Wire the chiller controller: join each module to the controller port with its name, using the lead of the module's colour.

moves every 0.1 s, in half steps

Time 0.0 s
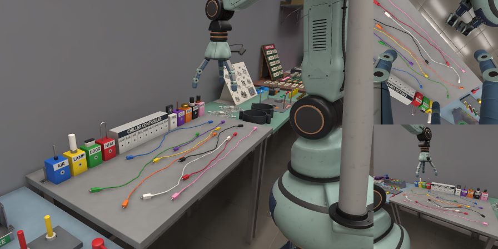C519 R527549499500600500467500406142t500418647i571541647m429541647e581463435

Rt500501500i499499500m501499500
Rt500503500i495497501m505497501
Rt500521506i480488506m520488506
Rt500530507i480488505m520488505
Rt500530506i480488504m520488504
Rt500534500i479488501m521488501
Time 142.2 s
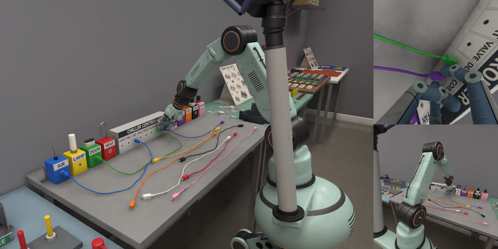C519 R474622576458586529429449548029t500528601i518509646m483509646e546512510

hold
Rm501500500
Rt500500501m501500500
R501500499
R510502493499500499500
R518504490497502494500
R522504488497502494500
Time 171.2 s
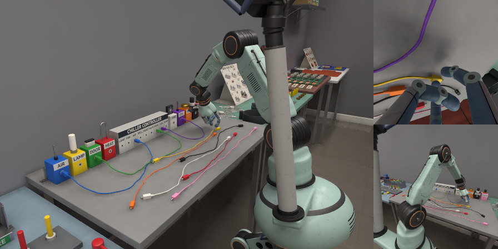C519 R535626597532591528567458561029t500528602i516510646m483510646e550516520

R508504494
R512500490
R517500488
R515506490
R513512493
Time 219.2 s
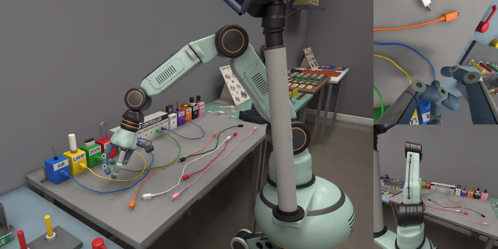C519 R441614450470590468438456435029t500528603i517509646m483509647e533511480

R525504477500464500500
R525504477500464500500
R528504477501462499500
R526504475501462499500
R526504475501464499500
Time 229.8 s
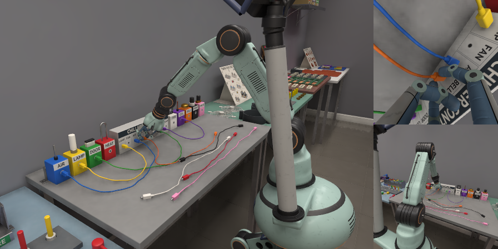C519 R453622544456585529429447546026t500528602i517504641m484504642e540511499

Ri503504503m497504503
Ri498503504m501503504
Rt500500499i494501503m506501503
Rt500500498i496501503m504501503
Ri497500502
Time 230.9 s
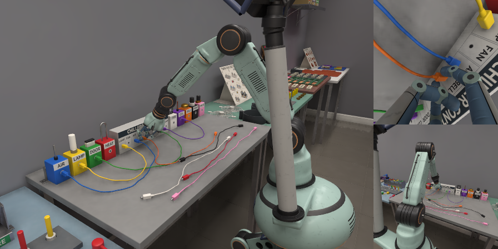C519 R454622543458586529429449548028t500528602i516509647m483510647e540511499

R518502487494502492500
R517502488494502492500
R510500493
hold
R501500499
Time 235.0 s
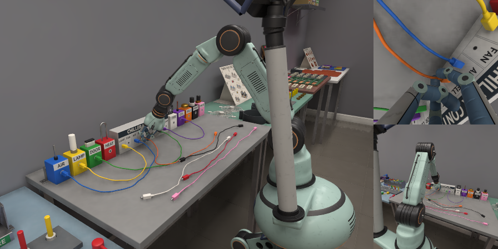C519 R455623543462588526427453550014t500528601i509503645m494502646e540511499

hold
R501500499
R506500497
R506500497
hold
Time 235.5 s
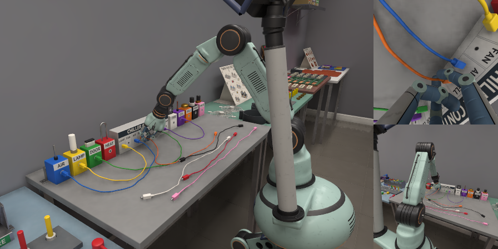C519 R456623542462588527427453550014t500528601i508506645m495504647e540511499

Rt500500501
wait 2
Rt500500499
Rt500500498i488499494
R503496500i487498493
hold
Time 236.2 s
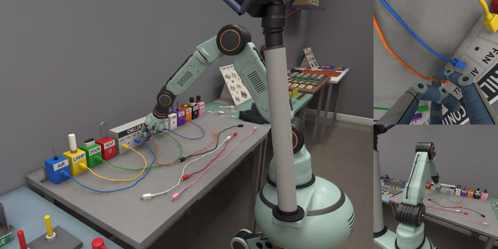C519 R456623542462588526427453550014t500528600i508506645m495505647e540511499

hold
Rt500500501i505504499m493504500
Rt500500502i508505499m492505500
Ri508505499m492505500
R500498500i508505498m492505499
Ri507504500m494503500
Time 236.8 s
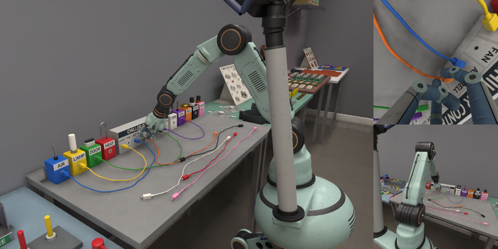C519 R456623542462588527427453550025t500528602i515510644m488509647e541511499

Rt500500499i502500502m496501501
Rt500500498i499498503m499499501
Rm500499500
hold
hold
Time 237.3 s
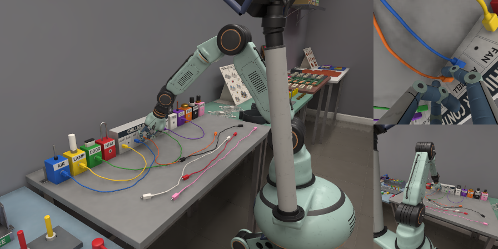C519 R456623542462588527427453550029t500528601i517510646m484510646e540511499

Rt500500501
Rt500500502
R500502500
hold
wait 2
R503482497500502500500
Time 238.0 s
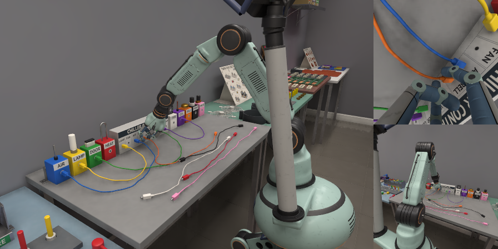C519 R456623542462588527427453550029t500528602i517510646m484510646e540511499

R511464497500504500500
R536450509500516500500
R560446524499528499500
R573460539499534499500
R581480549499536499500
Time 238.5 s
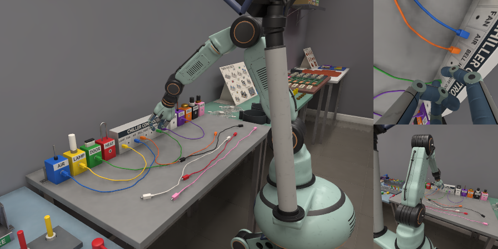C519 R467612547467589532437454562029t500528602i517510646m484510646e551504495

R582490556499538499500
R584492557499538499500
R585494558499538499500
R582494559499538499500
R581494557500538497500
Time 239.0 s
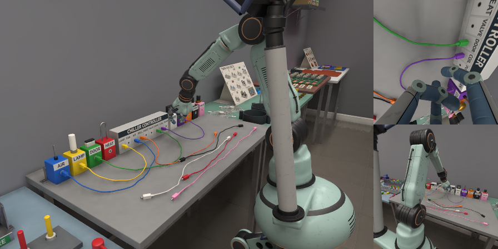C519 R490610562480589540462455581029t500528602i517510646m484510646e558501495

R582494559500538497500
R582494559499538499500
R582494559499538499500
R582494559500538500500
R582494559499538499500
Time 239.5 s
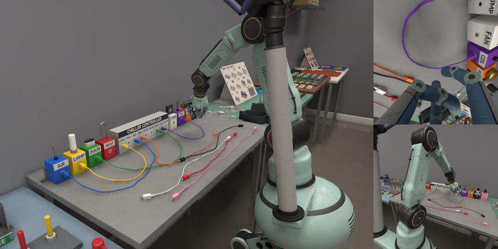C519 R516608580497590543496457590029t500528602i517510646m484510646e561501497

R584496560499538499500
R584498560500538497500
R581500560501536499500
R578504557500534500500
R562508545500526500500
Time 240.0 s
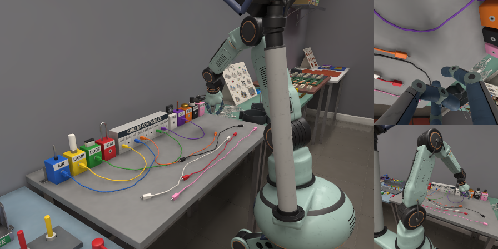C519 R538608595511591541526458587029t500528602i517510646m484510646e562503503

R542508529500518497500
R520504514
R507500504500502500500
hold
R499500499
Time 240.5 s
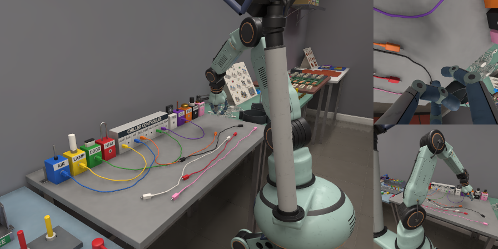C519 R542609598514591540530458586029t500528602i517510646m484510646e562504506

hold
hold
R498504487500498500500
R494510472500496500500
R487518452501492499500
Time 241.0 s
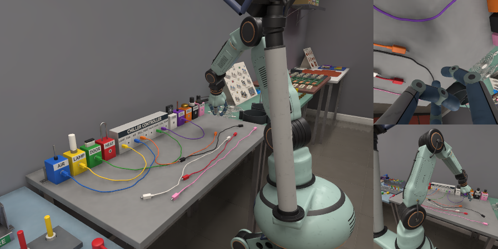C519 R541610594513591540528458586029t500528602i517510646m484510646e562503505

R486524437501488499500
R485528428500488500500
R485526431500488500500
R487522447500490500500
R491516463
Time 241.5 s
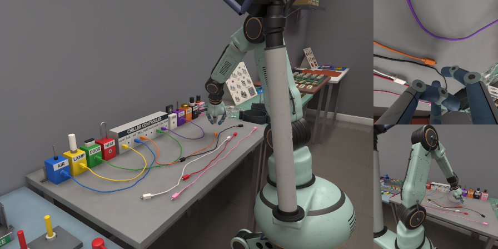C519 R537617577509590542519457588029t500528602i517510646m484510646e564500497

R495508482
hold
hold
hold
R500516500
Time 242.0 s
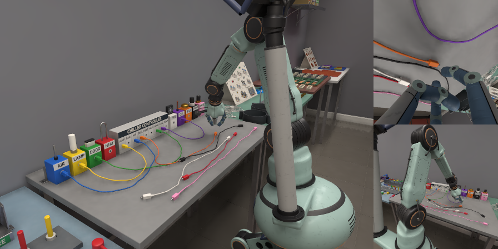C519 R537618576509590542519457588029t500528602i517510646m484510646e564500496

R501534499
R500544500497500500500
R500546500
R500536500
R500522500
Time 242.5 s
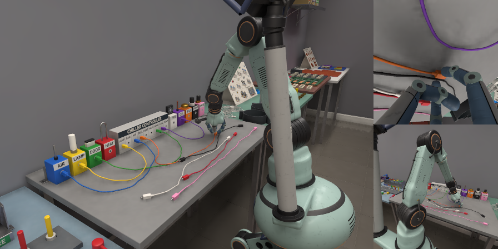C519 R537628576509591541519458589029t500528602i517510646m484510646e559503503

R500510500
hold
hold
Ri492495500m508495500
Ri483490490m517490490
Ri483490490m517490490
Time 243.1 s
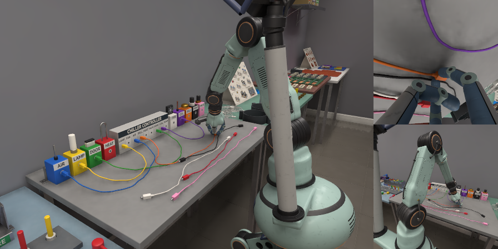C519 R537629576509591541519458589020t500528602i512505645m488505645e559504504

Ri483491489m517490489
Ri481495489m519495489
Ri479499489m520498489
hold
Rt500500499
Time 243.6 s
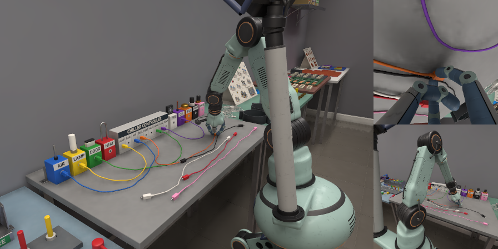C519 R537629576509591541519458589018t500528602i512501643m488501644e559504503

Rt500500498
hold
hold
hold
R500484503500496500500
R496466507500492500500
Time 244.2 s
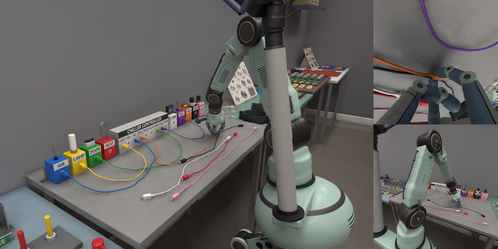C519 R537628576509591541518458589019t500528600i512502643m488501644e559503503

R493452513503480500500
R492444520503470500500
R489444526503466500500
R485446533503464500500
R483450539503462500500
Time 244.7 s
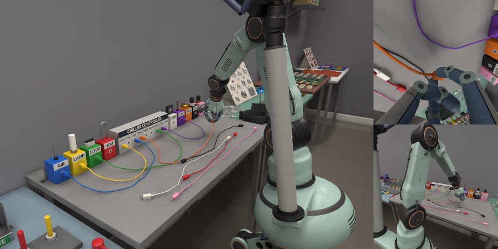C519 R533612583496590544492456589019t500528600i512502643m488501644e565500496

R480452542503462500500
R480458544503462500500
R477466547503462500500
R475478553504462501500
R473490557503462503500
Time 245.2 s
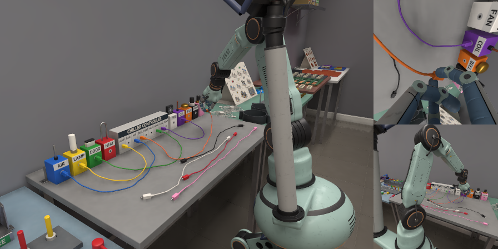C519 R526603596480589542462454580019t500528600i512502643m488501644e565501500

R472504559503462503500
R472518556504462501500
R472530553504464501500
R475534550503464503500
R474540547503462503500
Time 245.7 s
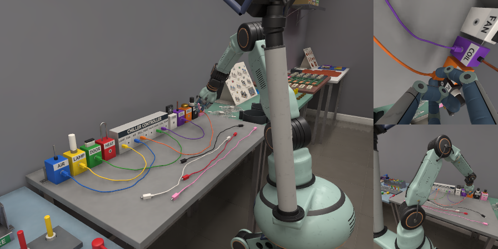C519 R519610610465587534438452562019t500528600i512502643m488501644e561508516

R473544543503464503500
R470544538501472501500
R470542529501480501500
R478532518
R487520507
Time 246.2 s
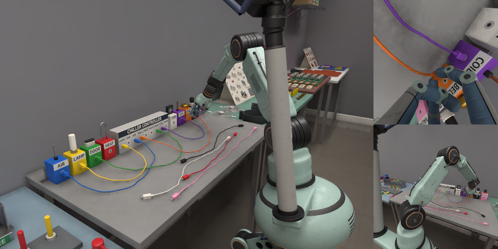C519 R512620618459587527428450549019t500528600i512502643m488501644e558519530

R494508503
hold
hold
R500500500
R500500503
R503502511501498501500
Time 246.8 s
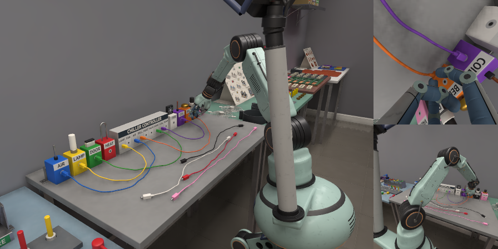C519 R511621619459587528428450549019t500528600i512502643m488501644e557519531

R506504520
R506506525501498501500
R501504525
R496502518501500501500
R493500510
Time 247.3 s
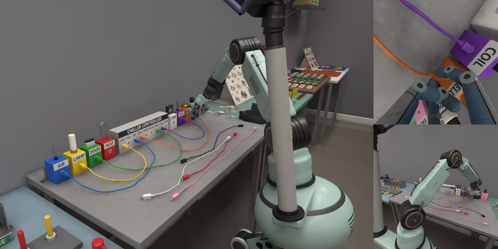C519 R512622625457586528428449547019t500528600i512502643m488501644e558523535

R492498506
R490500505
R492502506
R493500504
R492500506
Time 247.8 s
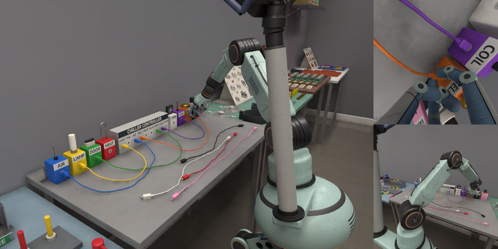C519 R510621626457586528428449547018t500528600i512501643m488500643e557524535

R490502505
hold
hold
R499500501
R500500500
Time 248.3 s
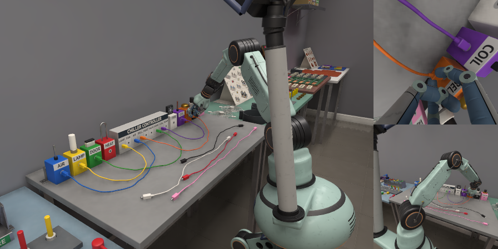C519 R509621626457586528428449547018t500528600i511500643m488500643e557524536

hold
hold
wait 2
Ri508505499m492505499
hold
Ri508505499m492505499
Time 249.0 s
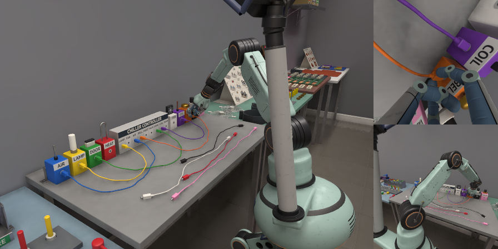C519 R509621626457586528429448547023t500528600i515503641m485502642e557524535

Rt500500501i509506499m491506499
Rt500500502i503504503m497505503
Ri498503504m502504504
Ri494501503m506501503
Ri496501503m505501503
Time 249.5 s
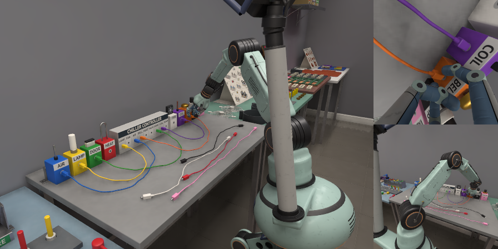C519 R509622626457586528429448547033t500528602i520509644m479509645e557524536

hold
hold
hold
R510504493498500496500i499500500
R517506485497502494500
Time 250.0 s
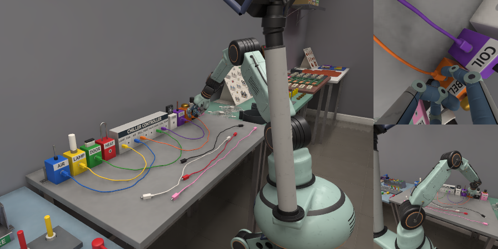C519 R511622625459587528428450548029t500528602i517510646m483509647e557524535

R522506482497502494500
R521506484496502496500
R512504490
R504502496499500499500
hold
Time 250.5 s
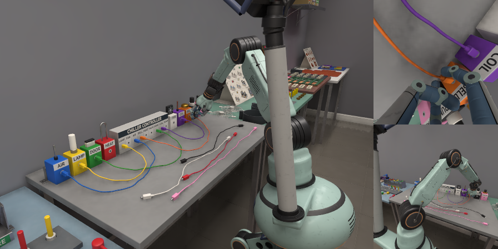C519 R514623622461588526427453550029t500528602i517510646m483509647e558522534

hold
Ri492495500m508496500
hold
hold
hold
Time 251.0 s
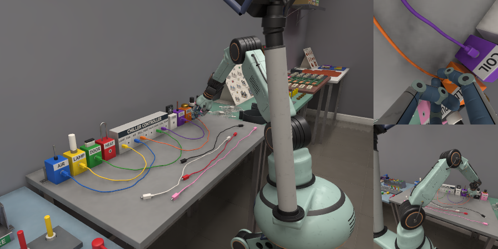C519 R514623622461588526427453550018t500528602i510505647m490506647e558522534

hold
Rm502499500
Rm503498499
hold
Rm504497498
Ri497500499
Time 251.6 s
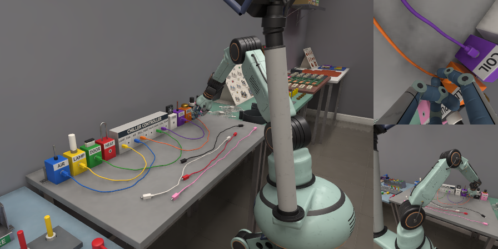C519 R514623622461588526427453550017t500528602i510505647m492504647e558522534

Ri496500499m504498497
Ri494500498
R499500501i493499498m503499497
R494500503t500500499i493499498m502501498
R490500505t500500498i493499498
R487498507i494501498m504504500
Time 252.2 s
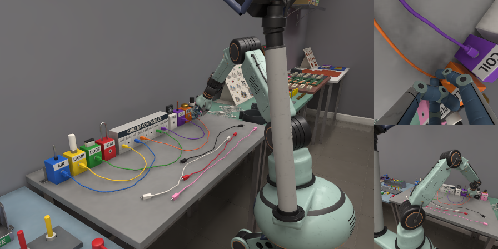C519 R513623622461588526427453550015t500528602i507503646m490502646e557523534

R486498509i496503499m506507501
hold
Rt500500501i502504501m502504501
Rt500500502i503506501m503507501
Ri503508501m503511501
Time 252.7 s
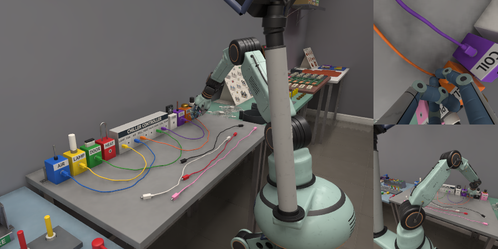C519 R512623623461588526427453550015t500528601i509503646m491501646e557523535

Ri497505499m508509499
Ri485496491m515500491
Rt500500499m520498488
Rt500500498m521498487
Rm522500487
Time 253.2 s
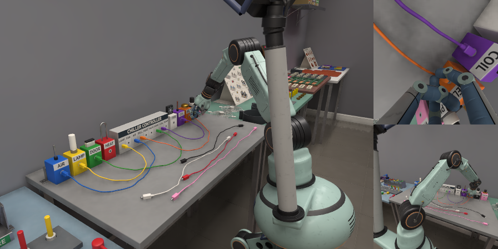C519 R512623623461588526427453550013t500528602i510502645m495500643e557523535

Rm522502487
Ri485498492
hold
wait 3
R499496507
R499494513
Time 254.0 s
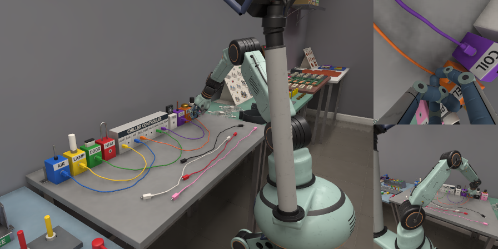C519 R512623624461588526427453550013t500528601i511502645m496500643e557524535

R495496514
R488498513
R482498513i483501493
R482498513i483503494m519506490
R485500510t500500501i484506495
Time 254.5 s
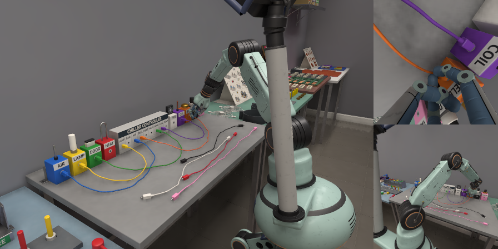C519 R510622626461589526427454550016t500528600i512496643m498495641e556525537

R487500507t500500502m518509492
Ri484507496
Ri483504494m520507489
R490500507
R497500503
R504500498
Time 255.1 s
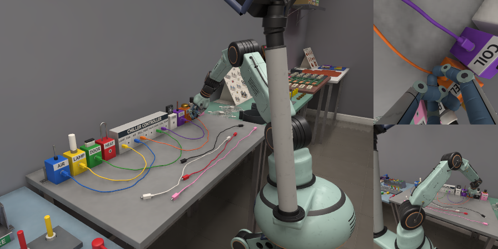C519 R510622626461588526427453550016t500528602i512495643m497494641e556525536

R511500494
R514500491
hold
hold
R503498500
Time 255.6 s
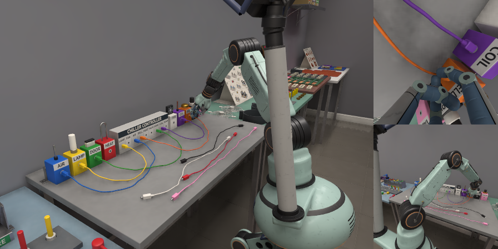C519 R512622625461588526427453550013t500528602i511503645m497502643e557524535

hold
Ri502502499m499503500
Ri508505499m491505500
Rt500500499i508505499m491504500
Rt500500498i508505499m491503500
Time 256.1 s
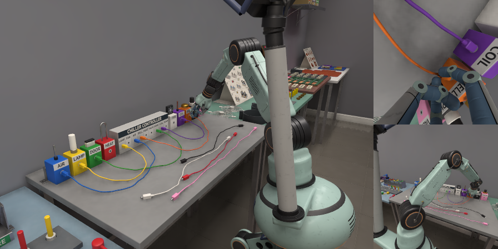C519 R513622625461588526427453550021t500528602i517507644m492506643e557524535

Ri503503501m490505503
Ri499501502m494504503
hold
Rt500500501i497500501m499501501
Rt500500502i498500501
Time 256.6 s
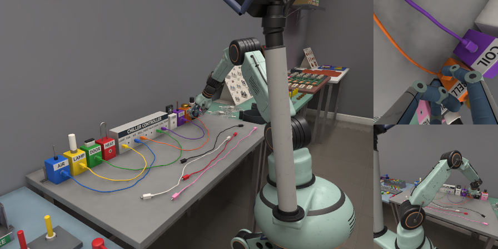C519 R513622625461588526427453550029t500528601i518509646m483510646e557524535

Ri498500501
Ri497500501
Ri496500500
Ri495501500
Ri496501499
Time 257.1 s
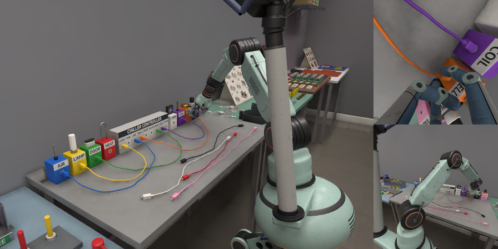C519 R513622625461588526427453550028t500528602i516509647m483510646e557524535

R501494499
R507478496500504500500i498501498
R513466493500510500500i500501497
R519464488499522499500i502500499
R528472485499532499500i503500501
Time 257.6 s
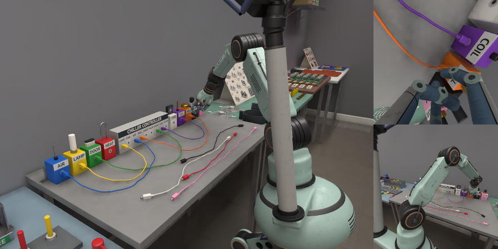C519 R516615623465588530433453558028t500528602i515510645m483510646e559519531

R531480485499538499500
R534486488499538499500
R534492488499538499500
R535496486500540500500
R535500486499540499500
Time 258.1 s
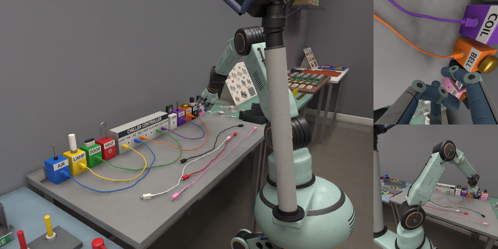C519 R526613619478589540458454578029t500528603i516510646m483510646e560513523

R535500489499538499500
R535502489499538499500
R537502491499540499500
R537502491499540499500
R535502489499538499500
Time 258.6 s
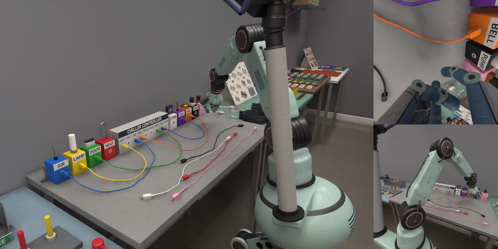C519 R536613617494589544488455589029t500528602i516510646m483510646e560510519

R535502489500538500500
R535502492500540500500
R535504492499540499500
R534504491497540500500
R534502491499538501500
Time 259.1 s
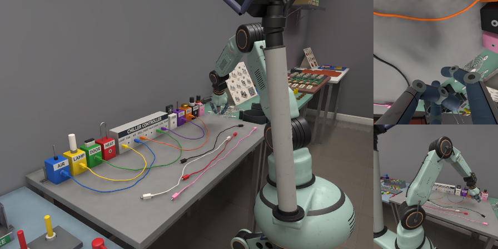C519 R546614614510590543521456587029t500528602i516510646m483510646e561509518

R535502492500538500500
R537502493499540499500
R535502495499540499500
R534504493499538501500
R534504493499538501500
